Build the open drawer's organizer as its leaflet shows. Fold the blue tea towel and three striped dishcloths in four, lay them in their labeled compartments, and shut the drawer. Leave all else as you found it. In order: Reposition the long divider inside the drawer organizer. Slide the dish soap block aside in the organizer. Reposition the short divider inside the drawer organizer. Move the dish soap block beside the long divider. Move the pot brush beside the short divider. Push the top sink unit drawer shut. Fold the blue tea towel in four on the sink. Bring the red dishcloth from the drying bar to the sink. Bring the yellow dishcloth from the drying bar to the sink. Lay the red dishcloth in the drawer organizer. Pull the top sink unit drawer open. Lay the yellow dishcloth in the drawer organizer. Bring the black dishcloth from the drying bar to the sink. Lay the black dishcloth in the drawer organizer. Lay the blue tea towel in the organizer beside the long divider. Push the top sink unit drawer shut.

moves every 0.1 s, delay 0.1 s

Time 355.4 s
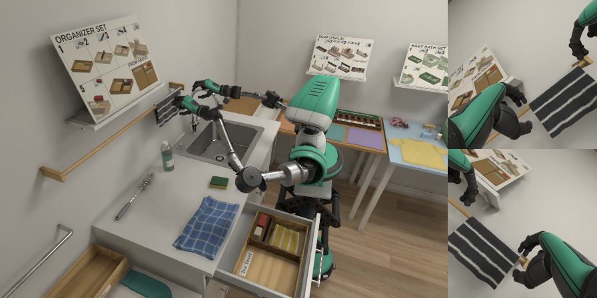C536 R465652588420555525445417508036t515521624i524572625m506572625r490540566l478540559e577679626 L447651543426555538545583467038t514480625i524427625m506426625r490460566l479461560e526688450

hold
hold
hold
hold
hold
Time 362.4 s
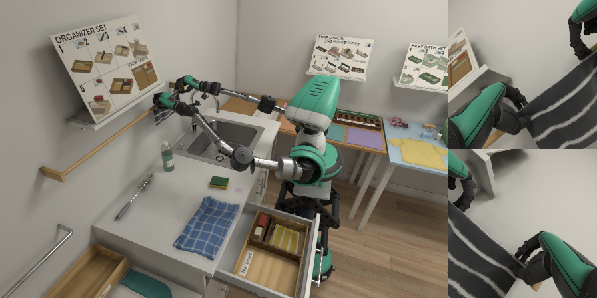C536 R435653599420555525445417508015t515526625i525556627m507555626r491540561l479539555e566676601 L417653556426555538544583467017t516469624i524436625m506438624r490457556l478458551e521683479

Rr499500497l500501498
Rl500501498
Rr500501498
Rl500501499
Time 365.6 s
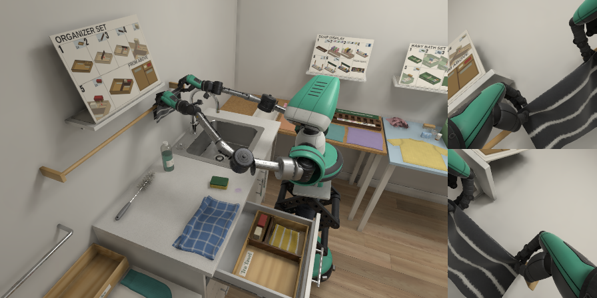C536 R439651598420555525445417508000t516534624i524548625m506550626r490543556l478541551e567676606 L421650555426555538544583467000t517459622i524444624m506443624r490457556l478458551e521682474

hold
hold
hold
hold
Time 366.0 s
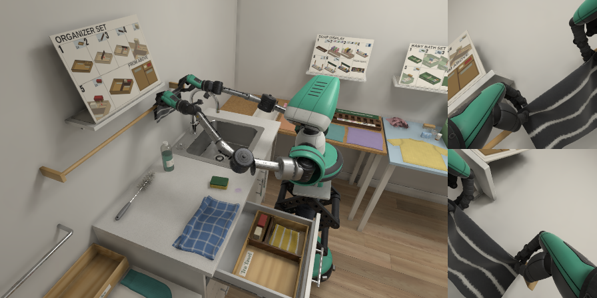C536 R439651598420555525445417508000t516534624i524548625m506550626r490543556l478541551e567676606 L421650555426555538544583467000t517459622i524444624m506443624r490457556l478458551e521682474

hold
hold
hold
hold
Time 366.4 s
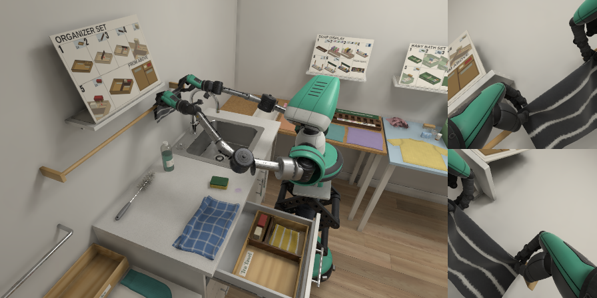C536 R439651598420555525445417508000t516534624i524548625m506550626r490543556l478541551e567676606 L421650555426555538544583467000t517459622i524444624m506443624r490457556l478458551e521682474

hold
hold
hold
hold
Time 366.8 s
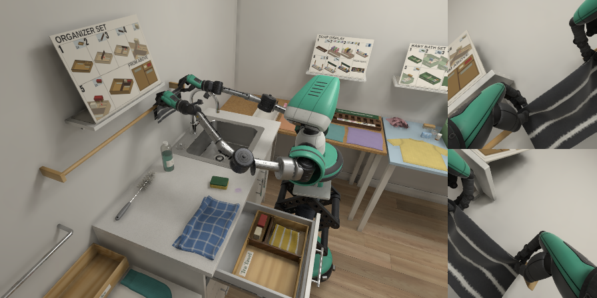C536 R439651598420555525445417508000t516534624i524548625m506550626r490543556l478541551e567676606 L421650555426555538544583467000t517459622i524444624m506443624r490457556l478458551e521682474

hold
hold
hold
hold
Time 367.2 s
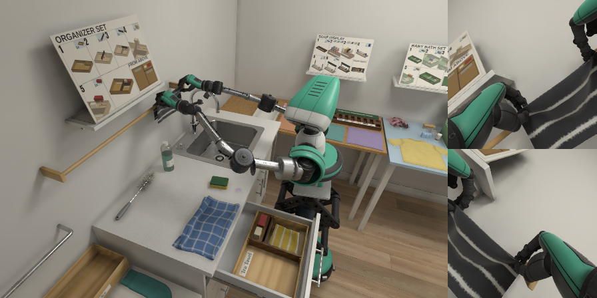C536 R439651598420555525445417508000t516534624i524548625m506550626r490543556l478541551e567676606 L421650555426555538544583467000t517459622i524444624m506443624r490457556l478458551e521682474

hold
hold
hold
hold
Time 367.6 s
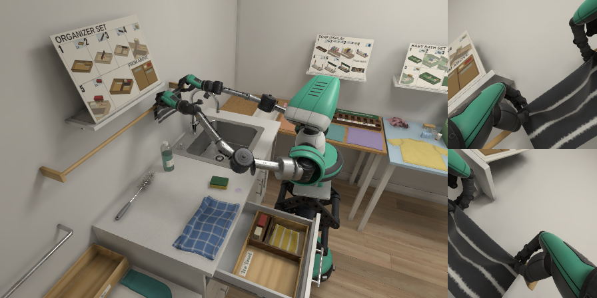C536 R439651598420555525445417508000t516534624i524548625m506550626r490543556l478541551e567676606 L421650555426555538544583467000t517459622i524444624m506443624r490457556l478458551e521682474

R501499499t501517494i497491496m499491495 L501499499t500490496i499505498m500504498
R503499499t501518494 L503499499t500489496i499506498m500505498
R505499498t501519494 L504499498
R506499498 L506498498
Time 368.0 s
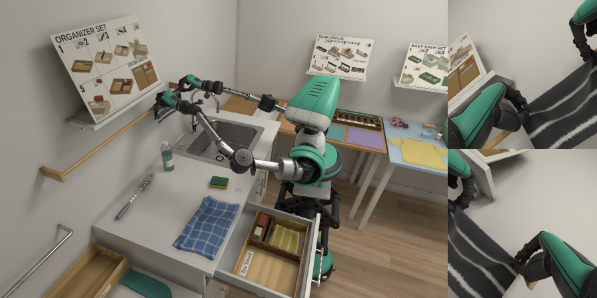C536 R440651598420555525445417508000t516534624i524549625m506550626r490543556l478541551e567676606 L422650554426555538545583467000t517459622i524444625m506444623r490457556l478458551e521682474

R507499497 L508497497t500489496
R509499496 L510497496
R511498495500501499500 L511497495
R512498495e505497509 L512497495
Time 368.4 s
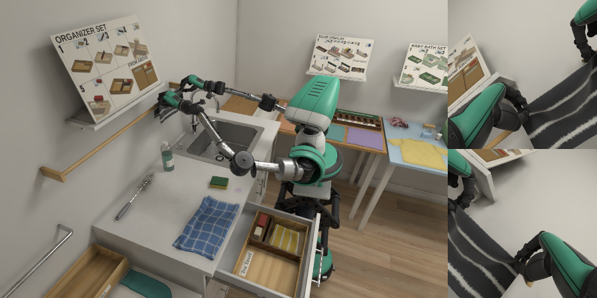C536 R443651596420555525445417508000t516535625i524549625m506550626r490543556l478541551e568677610 L425649553426555538544583467000t517459623i524443625m506444624r490457556l478458551e521683471

R513497492500500499500e504496508 L512497493499499499500m500505498
R513498491e506497509 L513497491
R515497489500500498500e505497507 L515496489499500499500
R516497488500500498500 L516497488500501498500
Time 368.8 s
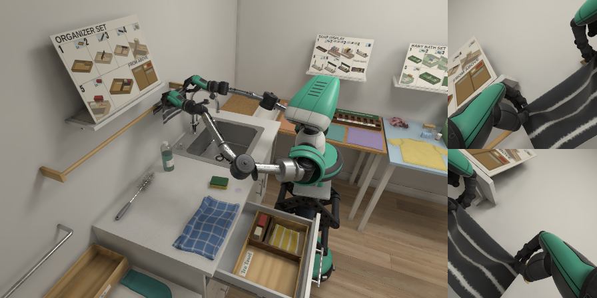C536 R448650593421556526444417508000t516535625i524549625m506550626r490543556l478541551e570676613 L430648549426556537545583466000t517459623i524443625m506444624r490457556l478458551e522684466

R516498486499500498500 L517498488500501498500
R516498487499500498500 L516498487499500498500
R515499487499500497500 L515499486499500497500
R515500486499500497500 L515499486499500497500t500488496
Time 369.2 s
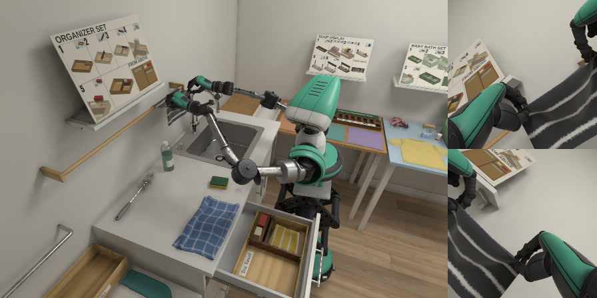C536 R455649587423559525442419509000t516535625i524549625m506550626r490543556l478541551e572675616 L437648543428559537548581465000t517459623i524443625m506444624r490457556l478458551e524685456

R514502484499500497500 L515501485499500497500
R513504483499500497500 L514504484499500497500i498507498
R511506482499500497500 L512506482499500497500m499506498
R510508482499500496500 L510508482498500496500t500488495i498508497
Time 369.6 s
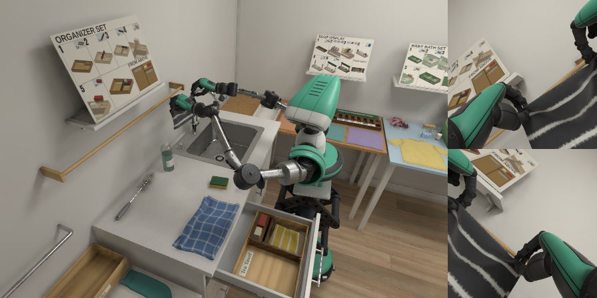C536 R461651580425562524439422511000t516535625i524549625m506550626r490543556l478541551e572675616 L443649536430562536551578464000t517458623i523443625m506444624r490457556l478458551e526686449

R510509482499500496500e499497497 L509508482498500496500i499508497
R510508483499500496500 L509508483499500496500m500506497
R508507486499500497500 L509507486499500497500
R507505489499500498500 L508505489499501497500
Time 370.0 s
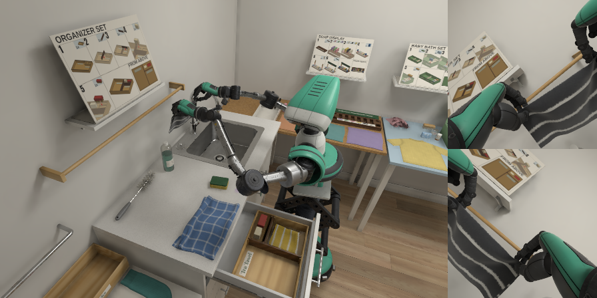C536 R464654573428566523435425512000t516535625i524549625m506550626r490543556l478541551e572674614 L446653530433565535554575463000t517459623i523444625m506444624r490457556l478458551e528687444

R505505492499500498500 L505504492
R503503495 L503502494
R501501497500500499500
R501500499
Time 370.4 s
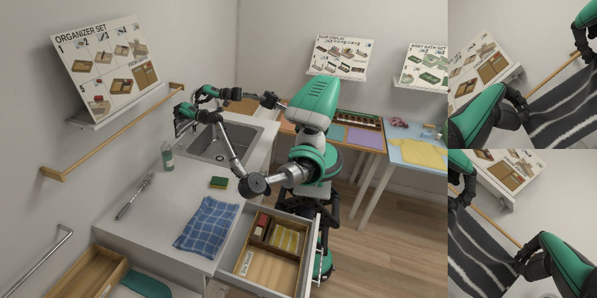C536 R466656570429567522434426513000t516535625i524549625m506550626r490543556l478541551e571675613 L448654526434567535556574462000t517459623i524444625m506444624r490457556l478458551e530688440

hold
hold
hold
hold
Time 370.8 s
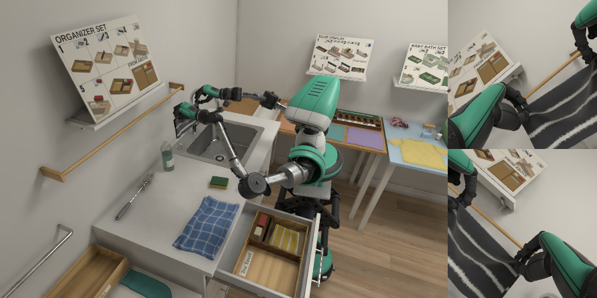C536 R466656570430568522433427512000t516535625i524549625m506550626r490543556l478541551e571675613 L448654526435567535556574462000t517459623i524444625m506444624r490457556l478458551e530688440

hold
hold
hold
hold
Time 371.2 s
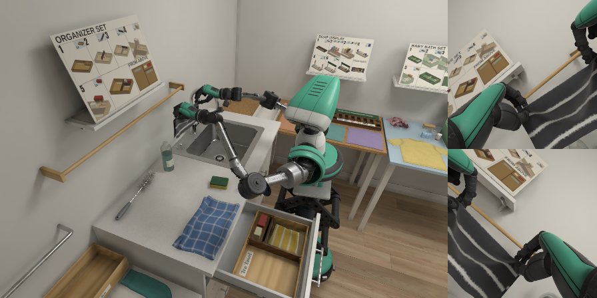C536 R466656570430568522433427512000t516535625i524549625m506550626r490543556l478541551e571675613 L448654526435567535556574462000t517459623i524444625m506444624r490457556l478458551e530688440

hold
hold
hold
hold
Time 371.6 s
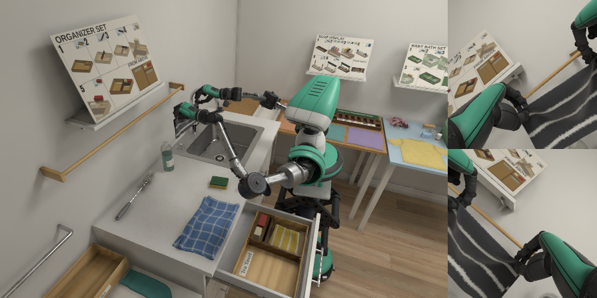C536 R466656570430568522433427512000t516535625i524549625m506550626r490543556l478541551e571675613 L448654526435567535556574462000t517459623i524444625m506444624r490457556l478458551e530688440

hold
hold
hold
hold
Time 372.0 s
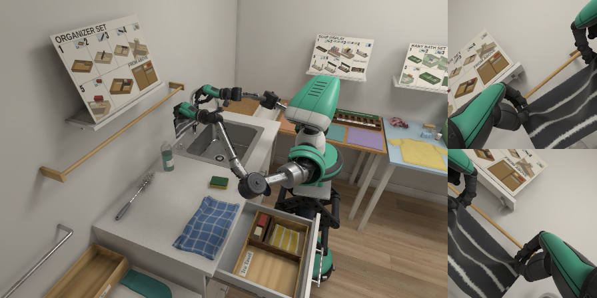C536 R466656570430568522433427512000t516535625i524549625m506550626r490543556l478541551e571675613 L448654526435567535556574462000t517459623i524444625m506444624r490457556l478458551e530688440

R499502498 L499502498e502498497
R498505496 L498506496499500499500
R496511493499500499500 L496510492
R494514490499500498500 L494514490500500498500
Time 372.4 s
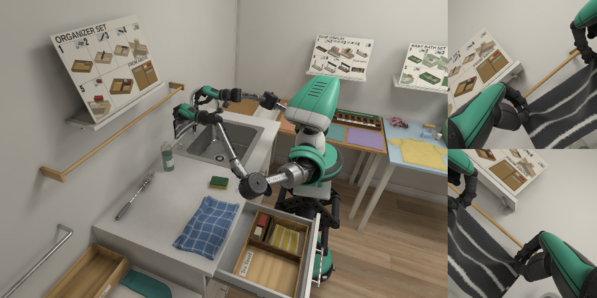C536 R465657569430568522433427513000t516535625i524549625m506550626r490543556l478541551e570675613 L447656525435568534556573461000t517459623i524444625m506444624r490457556l478458551e531687439

R491520487499500498500 L492520487500500497500
R490523484499500498500e494506489 L490524484499500497500
R489526483499500497500e493505486 L489527482499500497500
R489526482499500497500 L489527481499500497500
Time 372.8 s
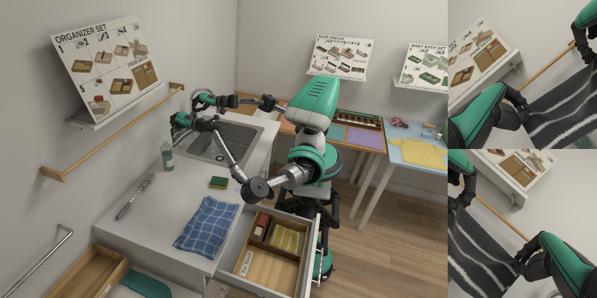C536 R461668562433571521430430514000t516535625i524549625m506550626r490543556l478541551e567678607 L443666519438571533559570460000t517459623i524444625m506444624r490457556l478458551e533691435

R489527482499500497500 L490527481499500497500
R489528482499500497500 L489528481498500497500
R488527483499500498500 L489528482498500497500
R488528483499500498500e494506482 L489528482499500496500
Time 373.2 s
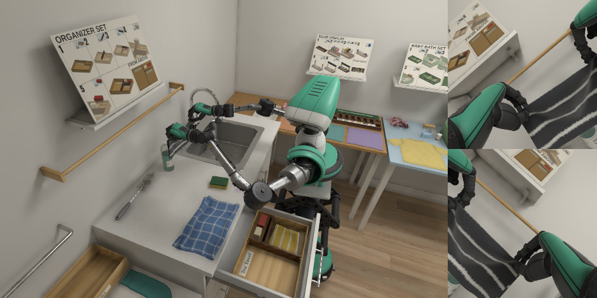C536 R456678556436574519427433515000t516535625i524549625m506550626r490543556l478541551e564681602 L438677512441574532562567459000t517459623i524444625m506444624r490457556l478458551e535693432

R489527484499500497500e497500484 L489527483499500496500
R490526485499500497500e498496484 L490527484499499497500
R490526487498500497500e498497484 L491528486499500497500
R490526488498500497500e498502484 L490527487498500497500
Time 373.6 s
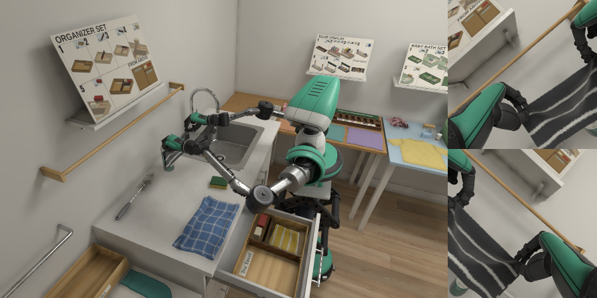C536 R451690549439577518424436516000t516534625i524549625m506550626r490543556l478541551e562682595 L434689505444577530565563458000t517459623i524444625m506444624r490457556l478458551e537696429

R491526490499500497500 L491527489498500497500
R491527491499500497500 L491528490499500496500
R491527491499500497500 L491527491499500496500
R492526491499500497500 L492527491499500497500
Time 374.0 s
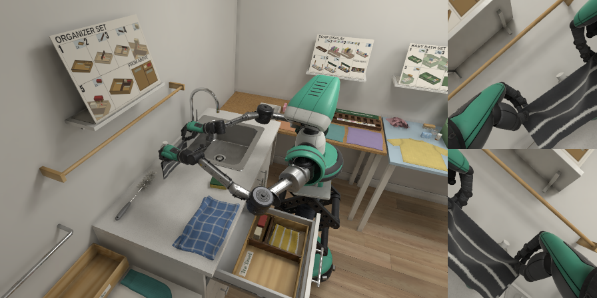C536 R447702544443580516422441517000t516534625i524549625m506550626r490543556l478541551e561685588 L429701501448581529568559457000t517459623i524444625m506444624r490457556l478458551e538698429

R493526492498500497500 L493526491498500497500
R495525493498500497500 L495525491498500496500
R498523493499500497500 L498524493499500496500
R501522493499500496500 L501522494499500497500
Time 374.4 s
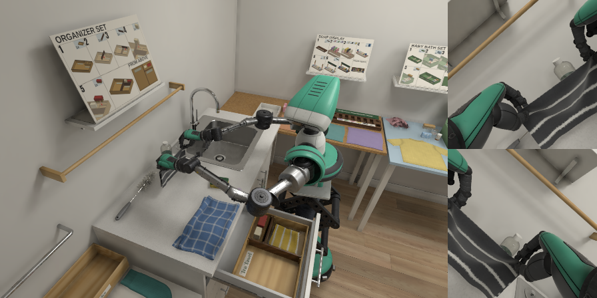C536 R445713541447583514419445519000t516534625i524549625m506550626r490543556l478541551e560690581 L427712497453584527571554455000t517459623i524444625m506444624r490457556l478458551e537700430

R505520495498500496500 L505520494498499497500
R508518495498500496500e500504503 L509518494498500496500
R511516496499500496500e500502506 L511516495499500496500
R512515495499500496500 L512515495499500496500
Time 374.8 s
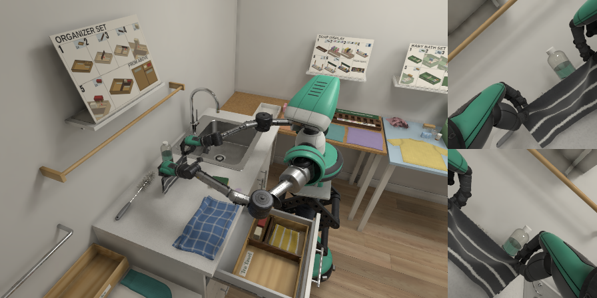C536 R447722538452587512416450520000t516534625i524549625m506550626r490543556l478541551e560694580 L429720494457587525574550454000t517459623i524444625m506444624r490457556l478458551e539702428

R513515495498500496500 L513514495498500495500
R513514495498500496500 L514513495498500495500
R514513495498500495500 L514512496498500495500
R514512495498500495500 L514512495498500495500
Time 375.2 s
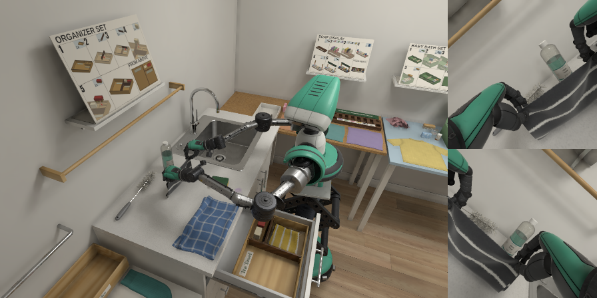C536 R453729535457590510413456521000t516534625i524549625m506550626r490543556l478541551e560696583 L435727492463590522577543453000t517459623i524444625m506444624r490457556l478458551e543702424

R514512495499500495500 L514512495498500495500
R514513495499500495500 L514512495499500495500
R514513495498500494500 L514512495499500495500
R514513495498500494500 L514512495498500495500
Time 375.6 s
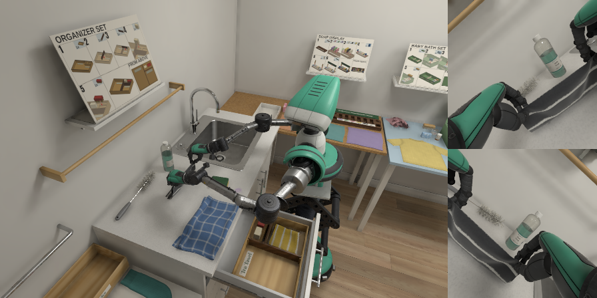C536 R459734533463592508410462522000t516534625i524549625m506550626r490543556l478541551e560698585 L441732490469593520580537453000t517459623i524444625m506444624r490457556l478458551e545701422

R514513495498500495500 L514512495498500495500
R514513495498500495500e500502504 L514512495498500495500
R514512495498500495500 L514512495498500495500
R513512495499500495500 L514512495498500495500
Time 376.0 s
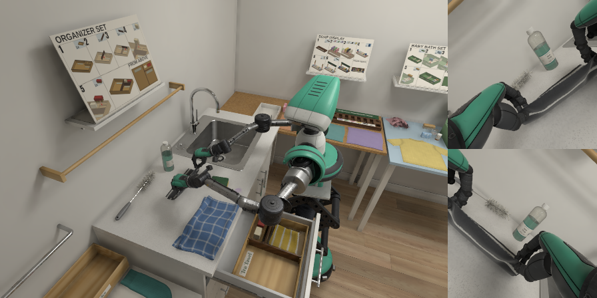C536 R465739531470595505408469523000t516534625i524549625m506550626r490543556l478541551e560700587 L447738487475595517582530452000t517459623i524444625m506444624r490457556l478458551e548701420

R514513495498500495500 L514512495498500495500
R514512495498500495500 L514512495498501495500
R513512495498500495500 L513512495499500495500
R513512495499500495500 L513511495499500495500
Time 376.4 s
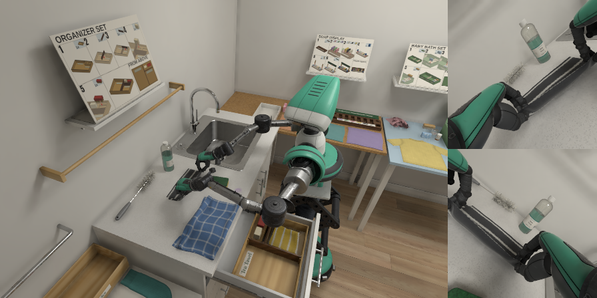C536 R470744529476597502406476524000t516534625i524549625m506550626r490543556l478541551e560702588 L452743485482597514584523450000t517459623i524444625m506444624r490457556l478458551e551700417

R511510496499500496500 L511510496499500496500
R509508497499500497500 L509507497499500497500
R506505498499500497500 L506505498499500498500
R504503499 L504503499499500498500
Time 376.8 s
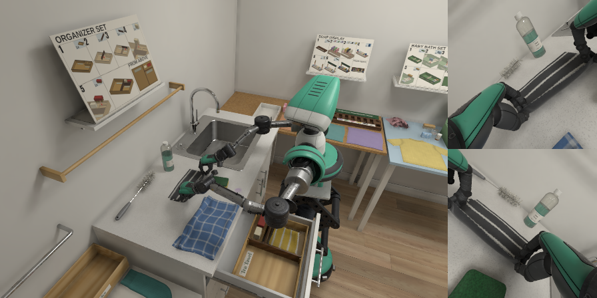C536 R475749527481598500405482524000t516534625i524549625m506550626r490543556l478541551e560704589 L457747483487598513585518450000t517459623i524444625m506444624r490457556l478458551e553700416

R502501499 L502502499
R501501500
hold
hold
hold
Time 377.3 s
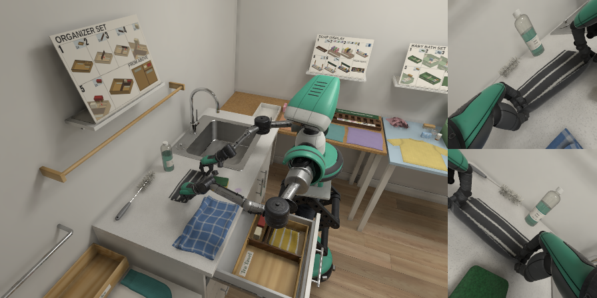C536 R475749527482598500405483524000t516534625i524549625m506550626r490543556l478541551e561705589 L457748483488599512585516450000t517459623i524444625m506444624r490457556l478458551e553700416

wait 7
Rt501516494i498493497m499493496r500500501l500500501 Lt500489496i499506498m500504498r500500501l500500501
Rt500509497i499501499m500501498r500500503l501499503 Lt499498499i499501499m500500499r500500503l500500503
Rt500500499i501512501m501509499r500498507l501498507 Lt498506501i500497500m500496501r500502508l501502507
Rt499497500i501513501m501511500r500498508l500499504 Lt498509501i500495500m500495501r500503508l500502504
Ri500510500m500510501 Lt499509502m500495502l500501502
Ri499503500m500504501r500499503l500500502 Lt500505501r500501503l500500502
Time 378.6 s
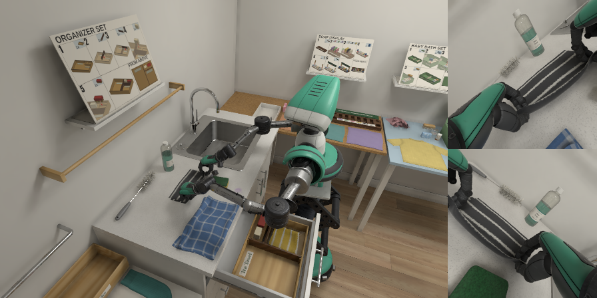C536 R476749527482598500405483524008t516535624i525558626m506557625r490541563l478540557e561705589 L457748483488599512585516450007t515463624i523441625m506441625r490459563l479460556e553700416

Lt500501500m500499500
hold
Rt500497500i500503500m500503500l501500501 Lt500503500i500497501m500497500l500500501
R501499500t501500500i500501500m500500499 L501499500t500501500i500499500m500499500
R501498500t500496500i500504500m500504500 L501498500t500504500i500496500m500496500
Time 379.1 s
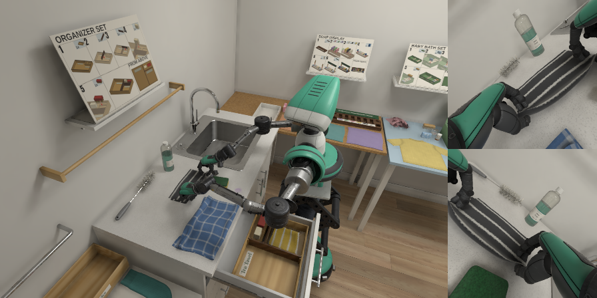C536 R476749527482598500405483524017t515531624i524563626m506563626r490540566l478540559e561705589 L457748483488599512585516450017t515469625i524437626m506437625r490460566l478460558e553700416

R500497500 L500497500l501501501
R501496499t500497500 L502496500t500503500
R504496498 L504496499
R507494497 L507494498
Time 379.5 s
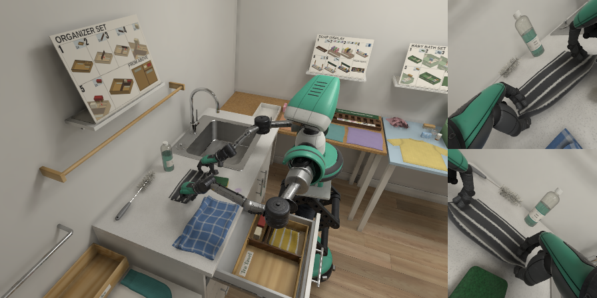C536 R476748526482598500405483524023t515528624i524566626m506566626r490540566l479540559e560704589 L458747483488599512585516450023t515472624i524434625m506434625r490460566l479461560e553700416

R508492497 L508492497
R508490497 L508489497
R508488498e500492503 L507487497
R507484498e499489502 L506484498
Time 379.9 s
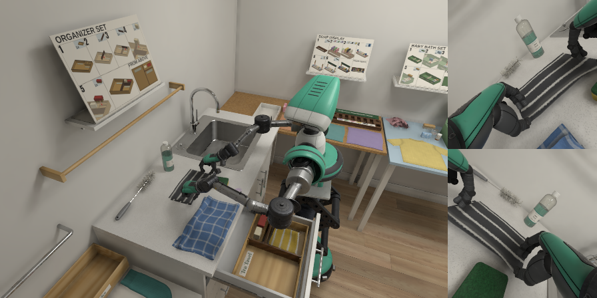C536 R479745525482598500405483524024t515527624i524566626m506566626r490540566l479540559e560703590 L461743481488599512585517450024t515473624i524434625m506434625r490460566l479461560e556698414

R505480498e499485501 L504480499
R503484499e499487500 L503484499
R501491500
L501498500
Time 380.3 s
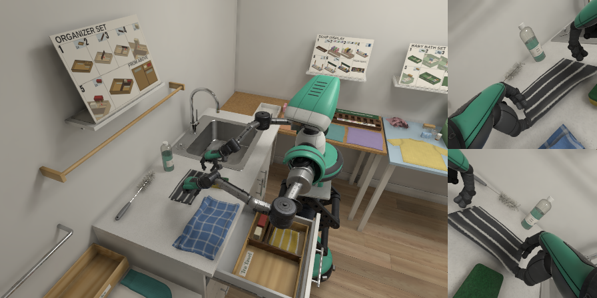C536 R481738524482598500405483524024t515527624i524566626m506566626r490540566l479540559e560698590 L463737481488599512585517450024t515473624i524434625m506434625r490460566l479461560e558697413

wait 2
L500500500
Rt500498500i500502500m500503500 Lt500501500i500499500m500499500
R501497500500498500500t500497500i500503500 L501498501
R502494500500496499500t500498500 L502494501500499501500t500502500i500499500m500499500
R503490500501492498500t500496500i500504500m500503500 L503489502499498501500i500499500
